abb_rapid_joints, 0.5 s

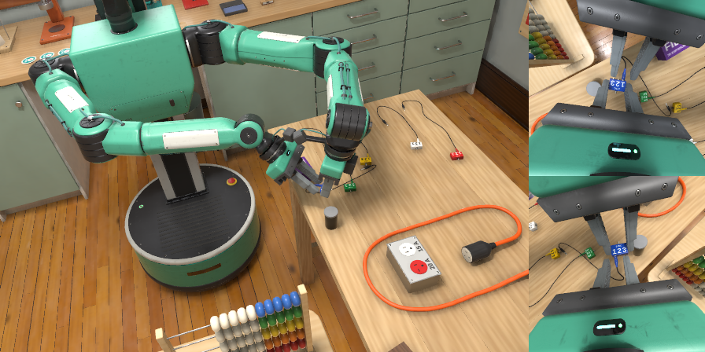R joints 92 -18 -93 57 -109 45 -149, 651 373 79, 43 59 -68, 81 -59 0, 24. L joints 92 48 -81 68 100 -103 77, 678 396 87, -14 -18 -97, -81 58 0, 29. Torso joints 462. Camera 1390 142 856, -72 11 -69, 26 96 -12
T_ROB_R: MoveAbsJ [91.8,-18.3,-92.5,57.1,-109.2,45.1,-148.9], vmax, fine, tool0;
T_ROB_R: g_MoveTo 24.3;
T_ROB_L: MoveAbsJ [91.5,48.3,-81.2,68.2,99.9,-103.0,76.5], vmax, fine, tool0;
T_ROB_L: g_MoveTo 29.2;
Set_torso [462.4];

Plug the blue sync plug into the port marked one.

T_ROB_R: MoveAbsJ [93.2,-16.1,-92.3,61.5,-110.2,45.9,-146.0], vmax, fine, tool0;
T_ROB_R: g_MoveTo 30.3;
T_ROB_L: g_MoveTo 0.0;
